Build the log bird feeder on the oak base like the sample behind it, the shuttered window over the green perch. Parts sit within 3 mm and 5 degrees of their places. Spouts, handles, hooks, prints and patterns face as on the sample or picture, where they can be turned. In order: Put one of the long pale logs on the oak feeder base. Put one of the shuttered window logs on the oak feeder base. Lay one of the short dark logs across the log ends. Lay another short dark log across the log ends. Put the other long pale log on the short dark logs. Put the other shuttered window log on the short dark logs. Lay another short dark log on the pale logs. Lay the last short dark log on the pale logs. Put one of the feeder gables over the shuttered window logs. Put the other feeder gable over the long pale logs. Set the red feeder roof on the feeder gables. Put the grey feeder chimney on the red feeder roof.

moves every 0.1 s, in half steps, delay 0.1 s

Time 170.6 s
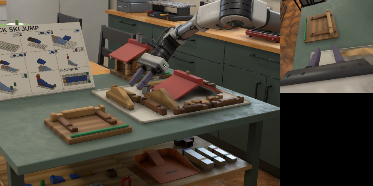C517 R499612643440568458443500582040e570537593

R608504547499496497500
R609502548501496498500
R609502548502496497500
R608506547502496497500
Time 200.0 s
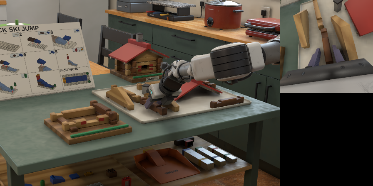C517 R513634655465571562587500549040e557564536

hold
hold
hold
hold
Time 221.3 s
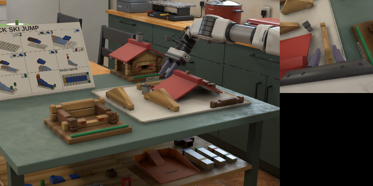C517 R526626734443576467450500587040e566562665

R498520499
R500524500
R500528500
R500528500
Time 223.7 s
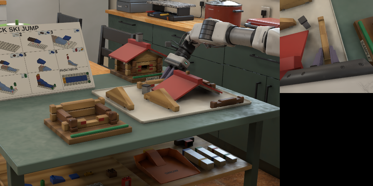C517 R526631734443576468450500587021e566566666

R477436476
R456432458
R440436441
R430448427
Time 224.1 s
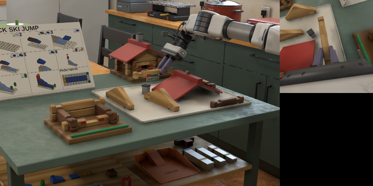C517 R520619728443576468450500587021e561558660

R427464421
R424480414500498500500
R427492411
R429496407
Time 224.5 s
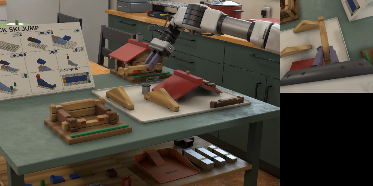C517 R503612709443576468450500586021e547549640

R434500406
R438500404498498499500
R441500403
R445500401
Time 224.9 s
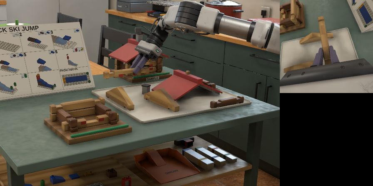C517 R492612692444576467449500586021e541547627

R447500400
R451498398
R454498397500498500500
R458500395
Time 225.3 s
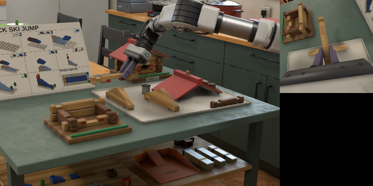C517 R482612671444576467449500586021e537544609

R461500394
R464500392
R468500390
R472500387
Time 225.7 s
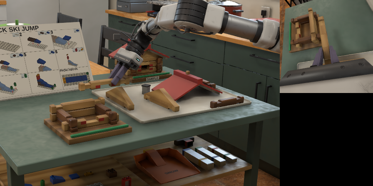C517 R474612650445576467449500586021e537541591

R475500387500498500500
R478498386
R482500387498498499500e529480421
R486502387
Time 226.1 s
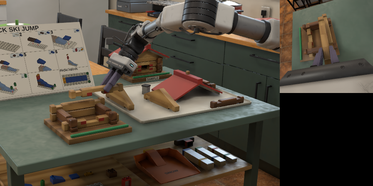C517 R469612624445576466448500585021e542537569

R489504394
R494506413
R498510437
R498514466
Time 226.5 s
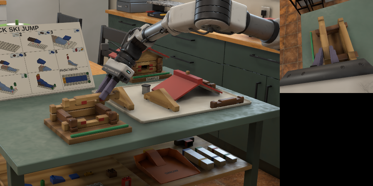C517 R468613607445576466448501585021e547535559

R498518485
R499516497
R500514500
hold
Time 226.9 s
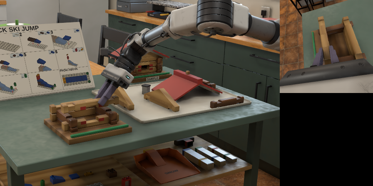C517 R468616604445576466448501585021e548537556

R500504500
hold
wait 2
R501504498
R501510498
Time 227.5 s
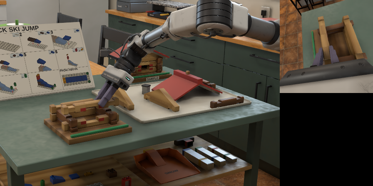C517 R468617604445576466448501585021e548537556

R501516498
R500516500
R500514500
R500514500
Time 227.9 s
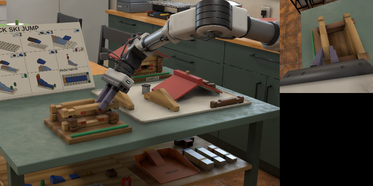C517 R468620604445576466447501585021e547539556

R500512500
R500510500
R500508500
R500508500
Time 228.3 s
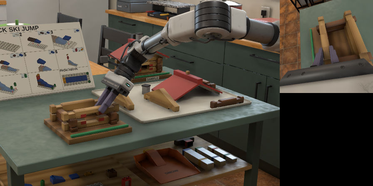C517 R468623603446576466448501585021e547541556

R500506500
R500504500
hold
hold
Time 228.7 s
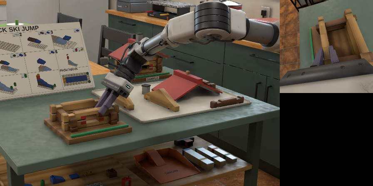C517 R468623603445576466448501585021e547541556

hold
R500500500500500500519
hold
hold
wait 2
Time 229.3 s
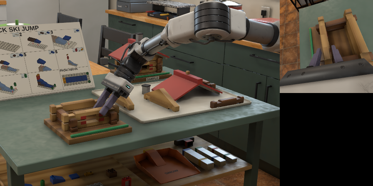C517 R468623603445576466448501585040e547541556

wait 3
R500498500
R500492500
R502480501
R502466504
R509452513500504500500
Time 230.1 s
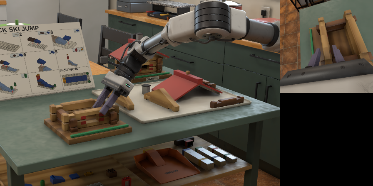C517 R468622604445576466447501585040e547540556

R519446526500508500500e512480489
R534446550499516502500e509488489
R548456571499524502500e504492498
R558470587499530502500e497512498
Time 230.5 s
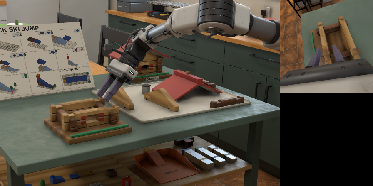C517 R472612609443576469452501588040e549536555

R563484595499530502500e490520505
R567496600501532503500e488512516
R567500600499532502500e486496529
R568500598500532500500e485494535
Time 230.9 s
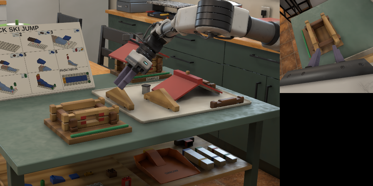C517 R484607628437575481472500596040e548538556

R569500601500532500500
R569500601502534501500
R567500600501534503500
R568500598501532503500
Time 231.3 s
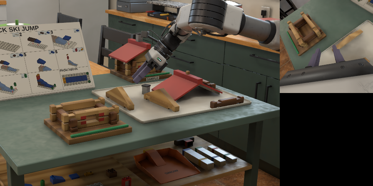C517 R500607650433574498498500600040e543538566

R570500599500532500500
R570500599500532500500e484500563
R570500599500534500500e486496562
R570500599501534503500
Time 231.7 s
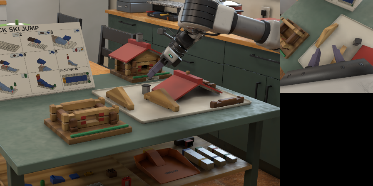C517 R512607668434574511518501598040e540538575

R570500599502532501500
R572500600502532501500
R572500600502532501500
R573500598502534501500e498504574
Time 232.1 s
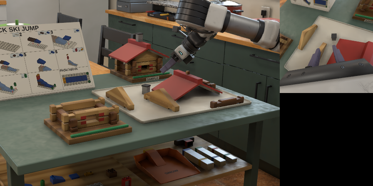C517 R526607688437573527539500592040e538539590

R573500598502534501500
R573500598502534501500
R573504598502532501500
R572512596502532501500e508516576
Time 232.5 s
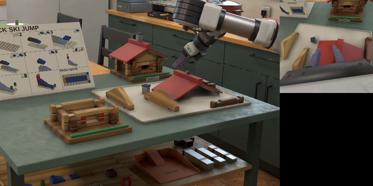C517 R540607708444572541560500580040e537541605

R572520596502532501500e511518576
R571528593502532501500e514526575
R570534592502532501500e517528575
R565542584502530501500e520520569
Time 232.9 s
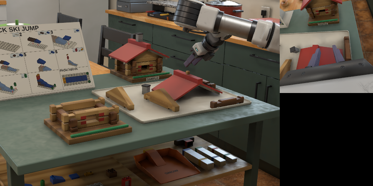C517 R555611728454571553576500565040e539545621

R557546574503526499500e521520563
R541546555503518499500e517526548
R525542532500512500500e508532529
R510532514e503524514
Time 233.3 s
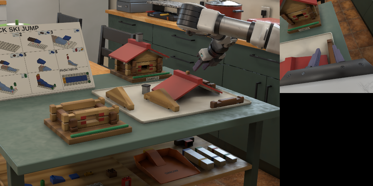C517 R567621744465571561587500550040e544551635

R502522504
R500512500
R500506500
hold
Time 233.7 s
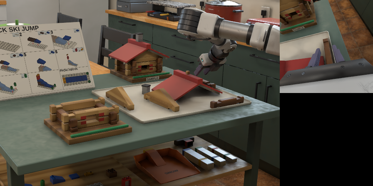C517 R568625745466571562588500548040e544553636

hold
R500500500
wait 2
R500504500500500500491
R500510500
R498518499
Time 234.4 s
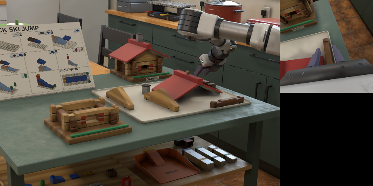C517 R568626745466571562588500548040e544554636

R498522499
R498526499
R500526500
R500520500
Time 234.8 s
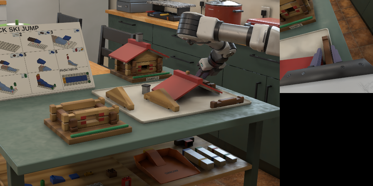C517 R567630745466571562588500548031e544557636

R500514500
hold
hold
hold
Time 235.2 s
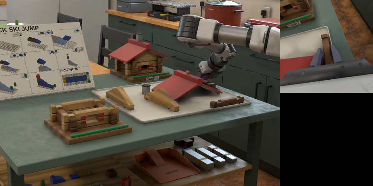C517 R567633745466571562588500548031e544559637

R500500500500500500469
hold
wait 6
R500498500
R500492500
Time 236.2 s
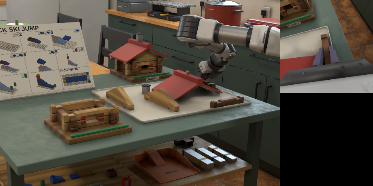C517 R567633745466571562588500548021e544559637

R500478500
R500462500e500468496
R498442499
R496426495
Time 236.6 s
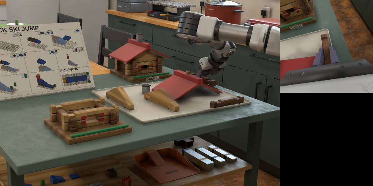C517 R567627745466571562588500548021e544556636

R483418482
R469418466e488442448
R449428446e483442423
R436442433e481450407
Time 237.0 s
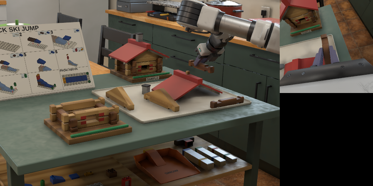C517 R562609738466571562588500548021e542542626

R425462421e481464396
R421478416500498500500e485476393
R419492415e489486391
R419498415e495488392
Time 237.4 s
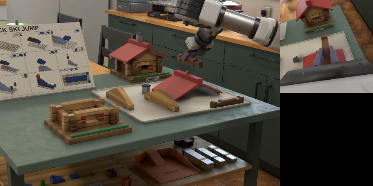C517 R546604722465571562587500549021e538537604

R419500415e502490397
R417500414e502508392
R417500414e505524392
R417500414500498500500e512518399
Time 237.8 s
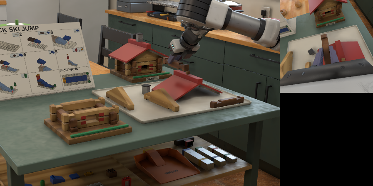C517 R532604707465571562587500549021e539536588

R419500415e521500411
R419498415e527486420
R419500415e530482427
R417502414e530490434
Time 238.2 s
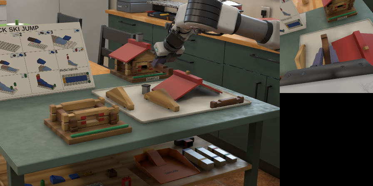C517 R516604689465571562587500550021e542538569

R417500414500498500500e525518431
R417500414e524528432
R419500415
R417500414
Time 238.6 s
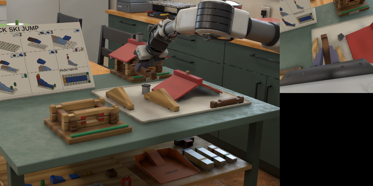C517 R497604670465570561586500550021e549540552

R419500415
R417500414
R420500414499498502500
R419498415
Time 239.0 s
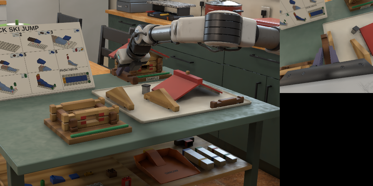C517 R483604654465571561586499550021e552545545

R419500415
R417500414
R418500412
R420500414
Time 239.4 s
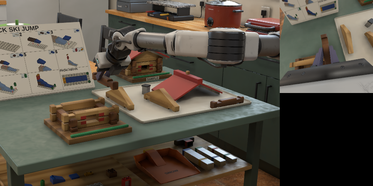C517 R466604637464570561586500551021e554555541

R419502415500498500500
R419502415
R419504418
R425510421
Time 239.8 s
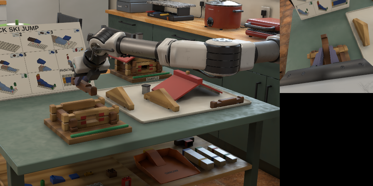C517 R450604619464571561586499551021e552562542

R440518438
R456522453
R475526472
R489526488
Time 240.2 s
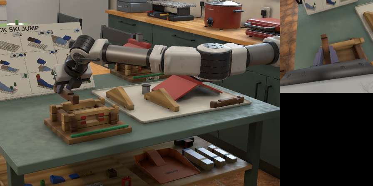C517 R438609607464570561586500551021e547568550

R497524498
R500518500
R500510500
R500504500
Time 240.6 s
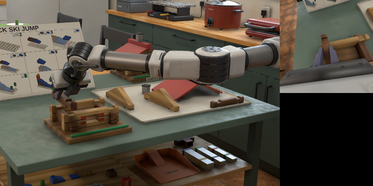C517 R438612607464570561586500551021e547570550

R500502500
hold
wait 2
R500504500
R500510500
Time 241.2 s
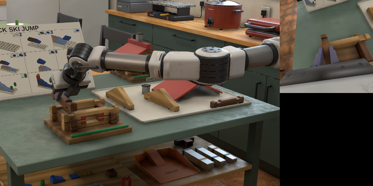C517 R438613607464570561586500551021e547570550

R500516500
R500516500
R500514500
R500514500
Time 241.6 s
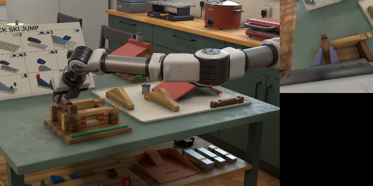C517 R438615607464570561586500551021e547571550

R500512500
R500510500
R500508500
R500508500
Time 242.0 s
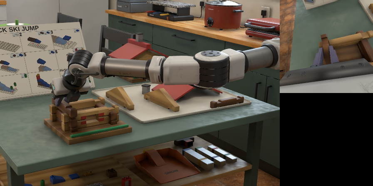C517 R438618607464570561586500551021e547573550

R500508500
hold
R500502500
hold
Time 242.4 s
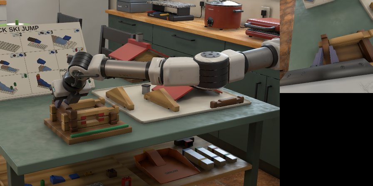C517 R438619607464571561586500551021e547573551

R500502500500498500500
hold
hold
hold
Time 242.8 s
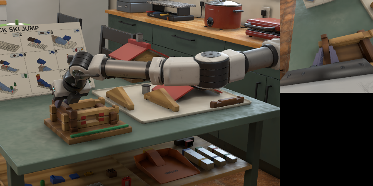C517 R438619607463571560585500552021e547573550

R500502500500500500519
hold
hold
hold
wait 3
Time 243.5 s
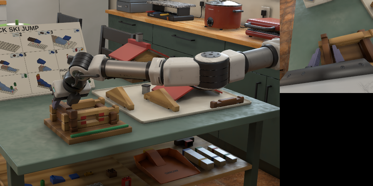C517 R438619607463571560585500552040e547573550

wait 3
R500496500
R500490500
R500478500
R503466502500502500500
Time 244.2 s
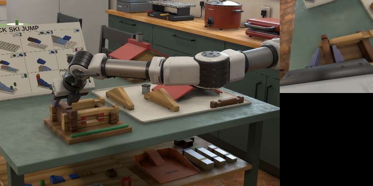C517 R438618607463571560585500552040e547573550

R518456509500506500500
R536454518500510500500
R563460528500518500500
R587472539498526499500
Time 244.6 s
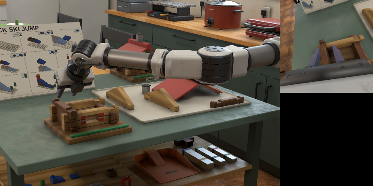C517 R443609609466571562588500548040e549569548

R603488547498532499500
R610496551498534499500
R614500551498536499500
R617500551498536499500
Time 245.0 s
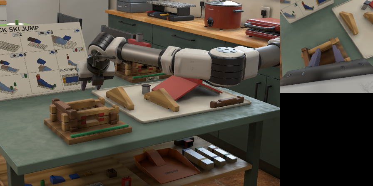C517 R463607619480572567596501528040e555568539

R616502552499536497500
R616502552499534497500
R614502551498534499500e514502485
R617502551498536499500e513500487
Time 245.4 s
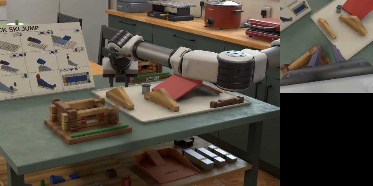C517 R487607629497572569600500505040e559569534

R615502550498536499500e507498493
R615502550498536499500
R615502550498536499500
R615500550498536499500
